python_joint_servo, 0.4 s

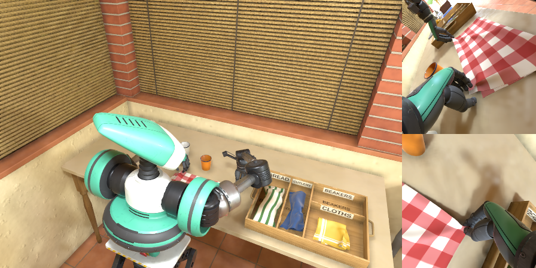R joints 95 27 -117 64 98 -59 36, 569 -169 828, -49 1 -87, 87 0 -49, 0, tips 13 38 124, 21 49 125, 4 50 126, -13 47 122, -28 49 109. L joints 53 25 -32 53 76 -86 -83, 568 196 816, 0 -1 -100, -1 100 -1, 25, tips 15 -27 125, 21 -67 125, 4 -67 125, -13 -67 121, -27 -69 110. Torso joints 275. Base. Camera -561 -501 1915, 76 37 -54, 43 -90 -1
right.servo_j([1.653, 0.473, -2.039, 1.111, 1.711, -1.035, 0.636])
right.gripper.move(0.000)
right.move_thumb(0.013, 0.038, 0.124)
right.move_index(0.021, 0.049, 0.125)
right.move_middle(0.004, 0.050, 0.126)
right.move_ring(-0.013, 0.047, 0.122)
right.move_little(-0.028, 0.049, 0.109)
left.servo_j([0.928, 0.429, -0.567, 0.920, 1.333, -1.493, -1.450])
left.gripper.move(0.025)
left.move_thumb(0.015, -0.027, 0.125)
left.move_index(0.021, -0.067, 0.125)
left.move_middle(0.004, -0.067, 0.125)
left.move_ring(-0.013, -0.067, 0.121)
left.move_little(-0.027, -0.069, 0.110)
torso.move(0.275)
base.move(0.000, 0.000, 0.000)

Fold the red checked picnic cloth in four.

right.move_thumb(0.016, 0.048, 0.122)
right.move_index(0.020, 0.043, 0.124)
right.move_middle(0.004, 0.047, 0.124)
right.move_little(-0.027, 0.050, 0.109)
left.servo_j([0.930, 0.434, -0.564, 0.915, 1.335, -1.497, -1.457])
left.gripper.move(0.038)
left.move_thumb(0.015, -0.020, 0.125)
left.move_index(0.021, -0.073, 0.125)
left.move_middle(0.004, -0.073, 0.126)
left.move_ring(-0.013, -0.073, 0.122)
left.move_little(-0.027, -0.076, 0.110)
